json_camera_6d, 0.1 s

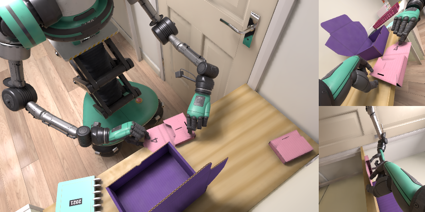R -57 132 867, 78 55 32, 62 -77 -19, 8, tips 15 30 124, 15 63 125, 6 43 74, -10 41 66, -21 39 60. L 124 82 851, 1 80 60, 36 -56 74, 16, tips 15 -25 124, 15 -69 125, 6 -43 75, -9 -40 66, -22 -39 59. Base. Camera 792, -9 -55 -83
{"right": {"position": [-0.057, 0.132, 0.867], "rotation": [-0.138, -0.341, 0.930, 0.615, -0.765, -0.189], "gripper": 0.008, "thumb": [0.015, 0.030, 0.124], "index": [0.015, 0.063, 0.125], "middle": [0.006, 0.043, 0.074], "ring": [-0.010, 0.041, 0.066], "little": [-0.021, 0.039, 0.060]}, "left": {"position": [0.124, 0.082, 0.851], "rotation": [-0.931, -0.213, 0.296, 0.364, -0.561, 0.743], "gripper": 0.016, "thumb": [0.015, -0.025, 0.124], "index": [0.015, -0.069, 0.125], "middle": [0.006, -0.043, 0.075], "ring": [-0.009, -0.040, 0.066], "little": [-0.022, -0.039, 0.059]}, "base": [0.000, 0.000, 0.000]}

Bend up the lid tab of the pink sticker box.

{"right": {"position": [-0.056, 0.130, 0.865], "rotation": [-0.218, -0.301, 0.928, 0.671, -0.737, -0.081], "gripper": 0.008, "thumb": [0.015, 0.029, 0.124], "index": [0.015, 0.063, 0.125], "middle": [0.006, 0.043, 0.075], "ring": [-0.010, 0.041, 0.066], "little": [-0.021, 0.039, 0.060]}, "left": {"position": [0.125, 0.086, 0.859], "rotation": [-0.930, -0.218, 0.297, 0.368, -0.574, 0.731], "gripper": 0.013, "thumb": [0.015, -0.025, 0.124], "index": [0.015, -0.064, 0.124], "middle": [0.006, -0.044, 0.074], "ring": [-0.009, -0.040, 0.066], "little": [-0.021, -0.039, 0.060]}, "base": [0.000, 0.000, 0.000]}
